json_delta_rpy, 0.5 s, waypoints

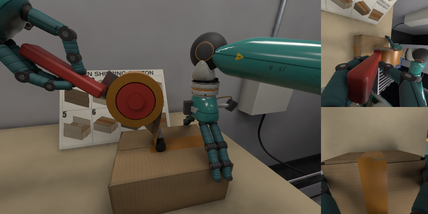R 479 -103 84, 0 -2 -100, -99 -16 0, 126, tips 0 -100 127, 12 100 130, -12 100 130. L 430 157 279, 24 -61 -76, 14 -75 65, 16, tips 0 15 143, 12 -17 148, -12 -17 147. Base. Head 0 20. Camera 201 0 300, 94 0 -34, 0 -100 0

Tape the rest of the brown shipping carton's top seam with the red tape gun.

{"right": {"position": {"x": 0.4, "y": 0.9, "z": -1.9}, "rotation": {"roll": -0.1, "pitch": -0.3, "yaw": 0.0}, "thumb": {"thumb_x": 0.0, "thumb_y": 4.0, "thumb_z": 3.2}, "index": {"index_x": 0.0, "index_y": -2.2, "index_z": 2.1}, "middle": {"middle_x": 0.0, "middle_y": -1.1, "middle_z": 1.0}}, "left": {"position": {"x": -14.0, "y": 64.9, "z": -4.9}, "rotation": {"roll": 2.1, "pitch": 0.6, "yaw": -0.2}, "grip": 0.00, "thumb": {"thumb_x": 0.0, "thumb_y": -21.4, "thumb_z": -9.1}, "index": {"index_x": 0.0, "index_y": 22.1, "index_z": -9.7}, "middle": {"middle_x": 0.0, "middle_y": 21.6, "middle_z": -10.7}}}
